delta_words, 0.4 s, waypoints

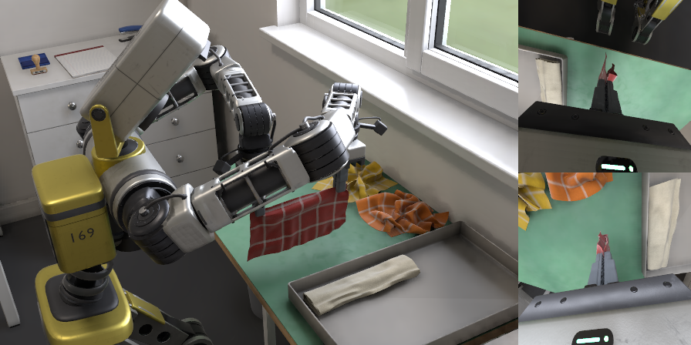R 143 719 1162, -4 100 -2, 43 0 -90, 2. L -37 717 1077, 0 100 0, -43 0 90, 2. Base. Camera 875, -3 50 86, 100 5 0

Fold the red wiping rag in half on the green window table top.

R right 2 down 1 near 3 tipaway 0 close 2 L right 1 down 1 near 3 tipaway 0 close 2 B500500500
